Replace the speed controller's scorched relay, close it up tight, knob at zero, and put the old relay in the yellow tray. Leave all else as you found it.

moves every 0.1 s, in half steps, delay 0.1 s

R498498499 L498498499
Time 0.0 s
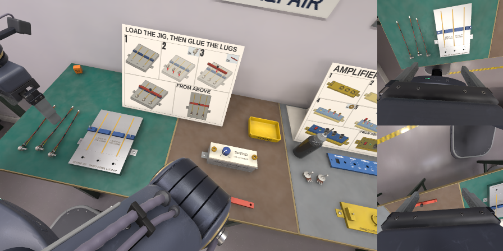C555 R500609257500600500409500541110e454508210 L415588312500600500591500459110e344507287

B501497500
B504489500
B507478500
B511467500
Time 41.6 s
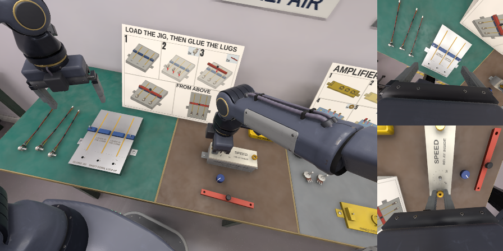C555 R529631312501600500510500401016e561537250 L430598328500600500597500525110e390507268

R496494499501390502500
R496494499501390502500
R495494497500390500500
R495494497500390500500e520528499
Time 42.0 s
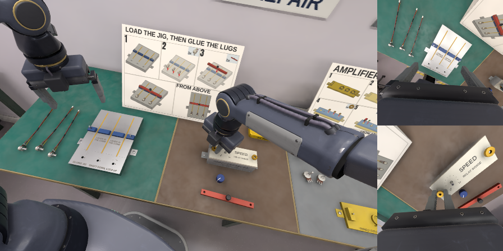C555 R529631312501600500579500438016e565541250 L430598328500600500597500525110e390507268

R495494497500398500500
R497494497500436500500
hold
hold
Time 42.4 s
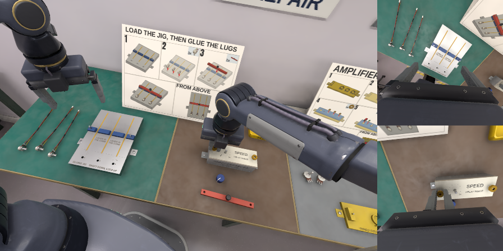C555 R529630312501600501598500483016e568545250 L430598328500600500597500525110e390507268

R499500498498500501500
hold
hold
R499490496500508500500
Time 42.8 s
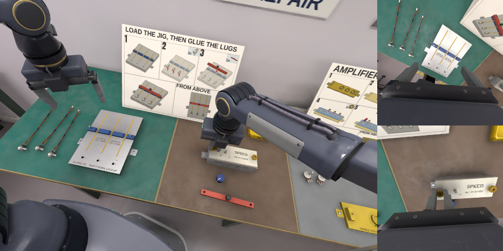C555 R529630312500600500598500483016e568545250 L430598328500600500597500525110e390507268

R498480494501518502500
R493474483502542499500
R489476468500568500500
R483484451500586500500e485458467
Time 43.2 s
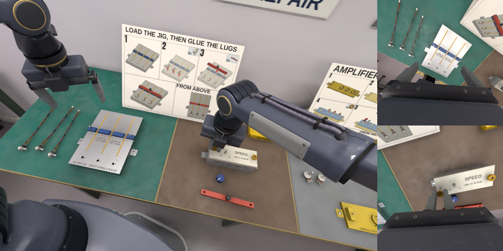C555 R528626309500600500589500454016e566539246 L430598328500600500597500525110e390507268

R480496441500590500500
R482508441500594500500
R485518450500592500500
R488530464500594500500
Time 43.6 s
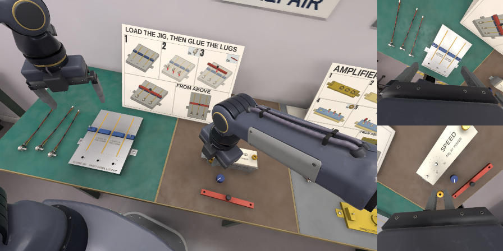C555 R524627297500600501540500408016e561530240 L430598328500600500597500525110e390507268

R491542475501594502500
R494554485501592502500e493506527
R498560492500590500500e495514536
R499552496500574500500
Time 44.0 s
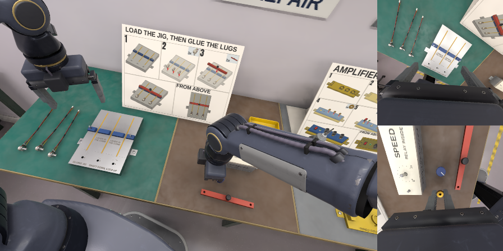C555 R523638294500600500474500403016e559531245 L430598328500600500597500525110e390507268

R499538498500554500500
R499524498500530500500
R499518498
hold
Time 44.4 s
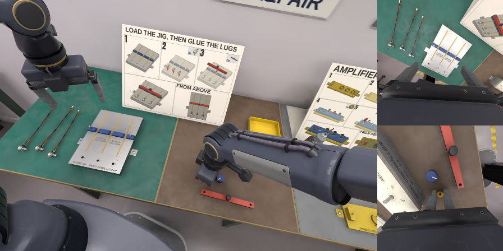C555 R523645294500600500450500414016e558532249 L430598328500600500597500525110e390507268

R499502498
hold
hold
R499498498
hold
hold
hold
R499500498500500500516
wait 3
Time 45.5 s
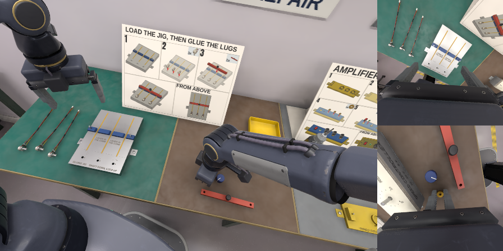C555 R523645294500600500450500413021e558532249 L430598328500600500597500525110e390507268

hold
hold
R499494498500502500500
R500482500500506500500
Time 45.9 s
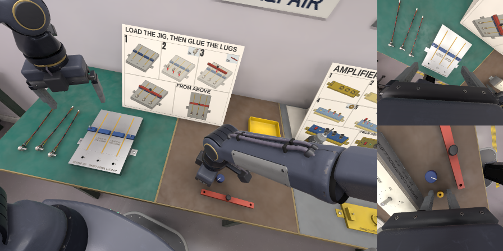C555 R523645294500600500450500414032e558532249 L430598328500600500597500525110e390507268

R500466500500518500500
R499444498500548500500
R504428499500574500500
R513428503502588499500
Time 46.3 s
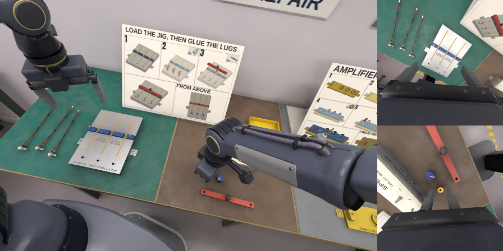C555 R523634294500600500425500434032e554525242 L430598328500600500597500525110e390507268

R529442507500594500500
R547462512500594500500
R565478518500594500500
R576492521500592500500e507504496
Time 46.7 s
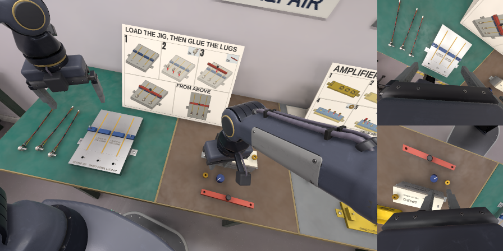C555 R532625297500600500400500497032e550520236 L430598328500600500597500525110e390507268

R585496523500594500500
R587500522500596500500
R585500523500594500500
R580500522500590500500
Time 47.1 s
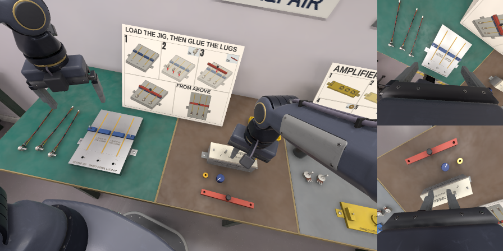C555 R550625302500600500421500562032e552522238 L430598328500600500597500525110e390507268

R574504520502586499500
R549516512502574499500
R524526506500552500500
R509530502499526498500
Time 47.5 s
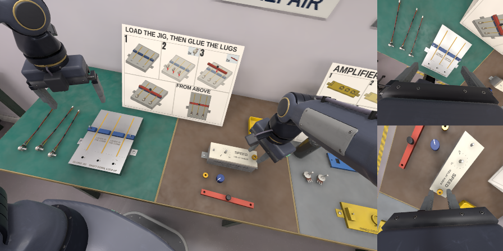C555 R562628306499600500464500593032e553524242 L430598328500600500597500525110e390507268

R502524499501508498468
hold
R499502498
R499498498500498500500
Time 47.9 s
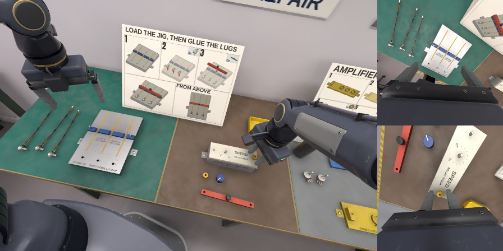C555 R562632306500600500467500595022e553525244 L430598328500600500597500525110e390507268

hold
hold
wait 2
R499498498500456500500e517510493
R499498498500414500500
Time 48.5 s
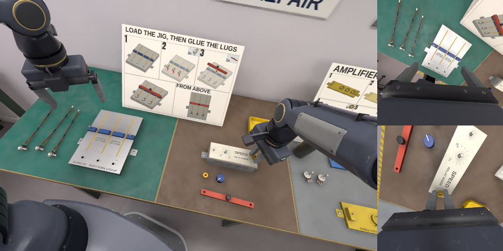C555 R562632306500600500465500594017e554526243 L430598328500600500597500525110e390507268

R499498498500394500500
R498498499500394500500
R498498499500394500500
R498498501500396500500
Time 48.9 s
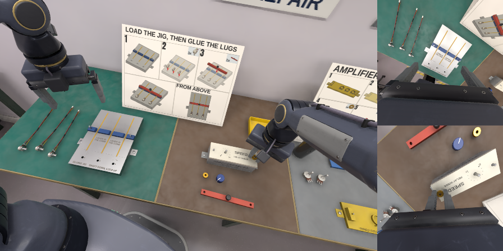C555 R562632306500600500409500542017e559529241 L430598328500600500597500525110e390507268

R498498499500396500500
R498498499500394500500e524520489
R498498499500396500500
R498498499500394500500
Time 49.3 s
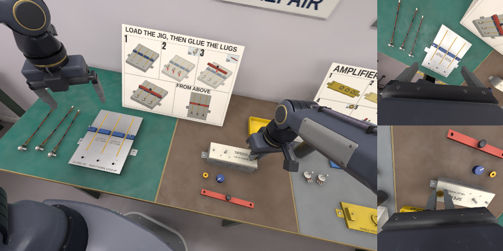C555 R562632306500600500405500467017e564532238 L430598328500600500597500525110e390507268

R498498499500396500500
R498498499500394500500
R498498499500394500500e523522492
R498498499500396500500
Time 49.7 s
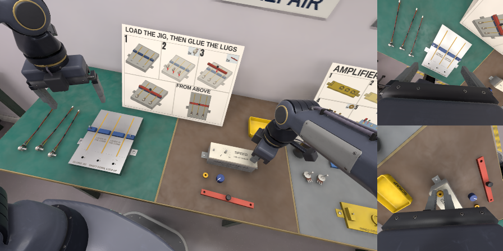C555 R562632306500600500455500411017e568536237 L430598328500600500597500525110e390507268

R496498499500396500500
R496498499500394500500
R497498497500392500500e520524490
R497498497500392500500
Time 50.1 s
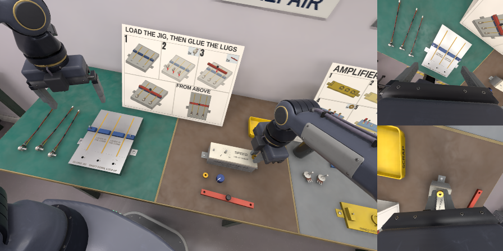C555 R562631306500600500531500405017e572540235 L430598328500600500597500525110e390507268

R497498497500396500500
R497498497500402500510
R497498497500438500508
hold
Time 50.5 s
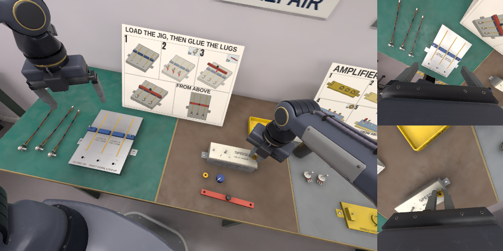C555 R562631306500600500586500448017e574544234 L430598328500600500597500525110e390507268

hold
hold
hold
hold
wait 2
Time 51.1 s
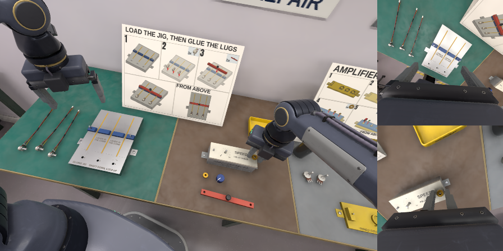C555 R562631306500600500588500452025e574544234 L430598328500600500597500525110e390507268

hold
R498498499
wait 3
R498500499500542500500e499498502
R498500499500586500500
R499498498500604500500
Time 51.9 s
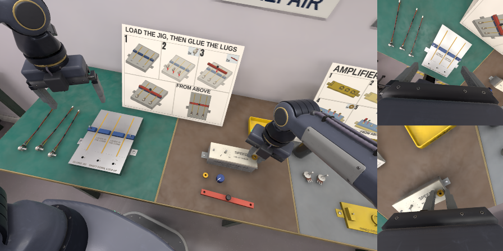C555 R562632306500600500570500428025e573542234 L430598328500600500597500525110e390507268

R500498500500604500500
R500498500500606500500
R498498501500606500500e485484506
R499498498500604500500
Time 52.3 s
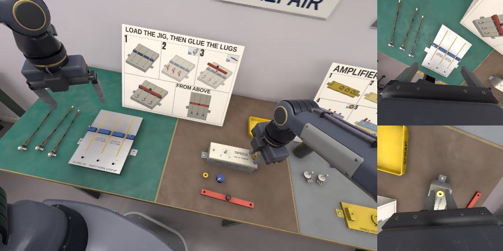C555 R562631306500600500499500400025e569538236 L430598328500600500597500525110e390507268

R499498498500604500500
R499498498502606499500
R498498499500606500500
R498498499500606500500
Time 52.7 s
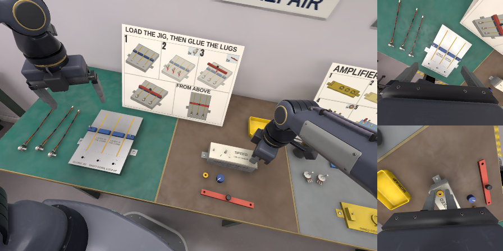C555 R562632306500600500429500429025e565534238 L430598328500600500597500525110e390507268

R499498498500604500500e486486508
R499498498500606500500
R499500498500604500500
R498498499500606500500
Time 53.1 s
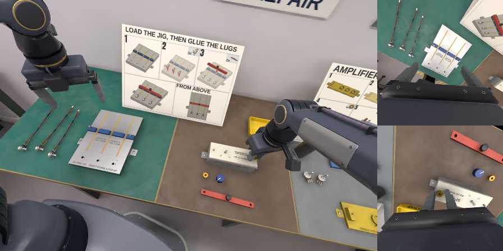C555 R562632306500600500400500498025e561530240 L430598328500600500597500525110e390507268

R499498498500606500500
R499498498500606500500
R499500498500606500500e484490509
R498498499500606500500
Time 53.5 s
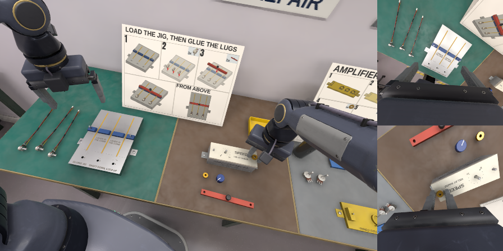C555 R562632306500600500428500569025e557527242 L430598328500600500597500525110e390507268

R498498499500604500500
R499498498502604499500
R499498498502606499500
R499498498500606500500
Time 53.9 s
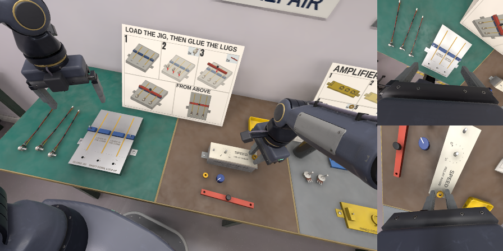C555 R562632306500600501497499600025e552524244 L430598328500600500597500525110e390507268

R499498498500604500500e483494513
R500500500500604500500
R499500498500604500500
R498498499500604500500
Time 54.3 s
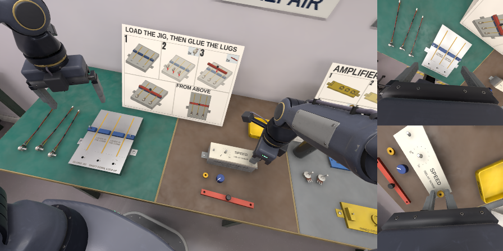C555 R562632306500600500567500574025e547523247 L430598328500600500597500525110e390507268

R498498499500598500500
R499498498500562500500
hold
hold
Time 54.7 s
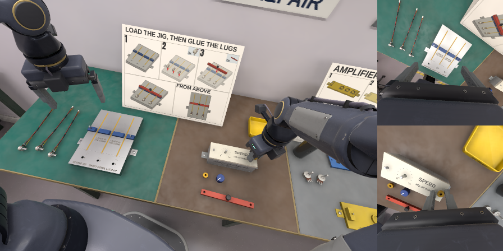C555 R562632306500600500594500535025e544522249 L430598328500600500597500525110e390507268

R499498498502500499475
hold
R499498498500500500500
hold
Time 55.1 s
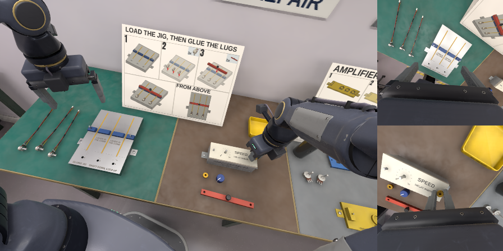C555 R562631306500600501594500535017e544521249 L430598328500600500597500525110e390507268

R497500497500492500500
R497500497500456500500
R497500497498418501500
R497500497498398501500e529512486
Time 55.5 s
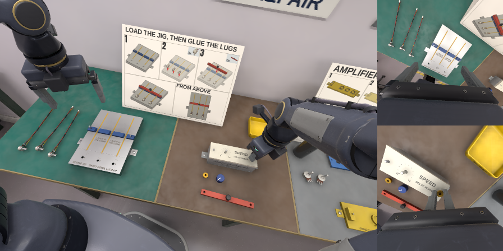C555 R562631306500600500579500561016e545522248 L430598328500600500597500525110e390507268

R497500497500392500500
R498500499500390500500
R498500499498396501500
R498500499500392500500
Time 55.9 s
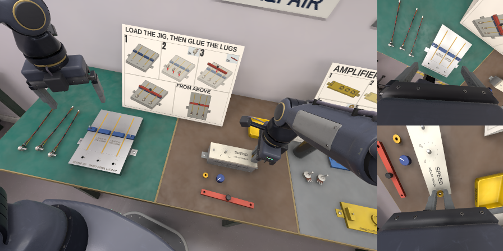C555 R562631306500600500514500599016e551524245 L430598328500600500597500525110e390507268

R498500499500392500500
R498500499498392501500e528516488
R498500499498394501500
R498500499500394500500
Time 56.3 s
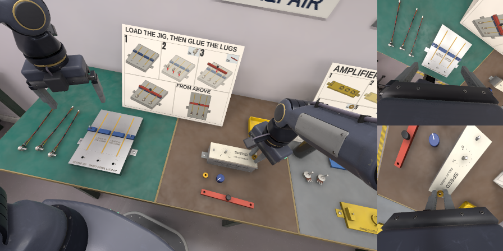C555 R562631306500600500439500579016e556527242 L430598328500600500597500525110e390507268

R498500499500396500500
R498500499500394500500
R498500499500394500500
R496500499500394500500e524520489
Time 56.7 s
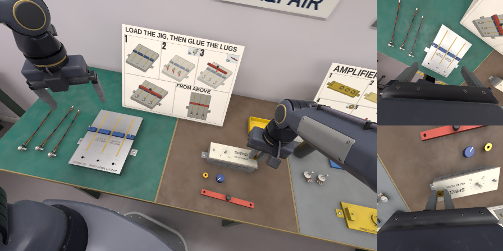C555 R562631306500600500401500515016e560529240 L430598328500600500597500525110e390507268

R496498499500396500500
R496498499500394500500
R496498499500394500500
R496498499500394500500
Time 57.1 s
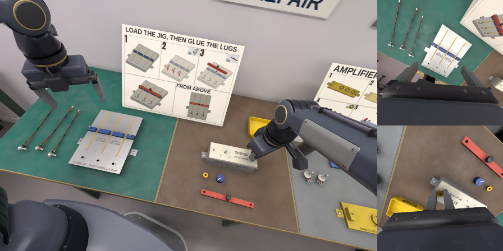C555 R562631306500600500418500442016e564533238 L430598328500600500597500525110e390507268

R496498499500394500500e525522491
R496498499500396500500
R496498499500394500500
R496498499500392500500
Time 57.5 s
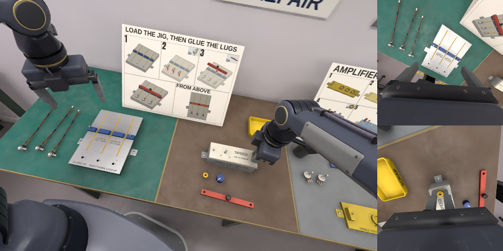C555 R562631306500600500483500401016e569537236 L430598328500600500597500525110e390507268

R496498499500396500500
R496498499500396500500e521526492
R496498499500392500500
R495498497500394500500
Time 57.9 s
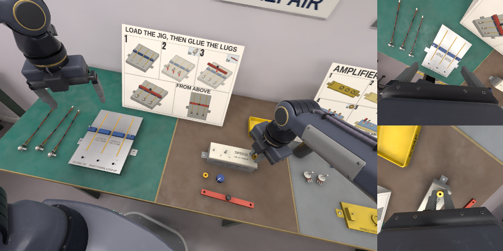C555 R562631306500600501557500418016e573541234 L430598328500600500597500525110e390507268

R495498497498402501510
R495498497498438501509
hold
hold
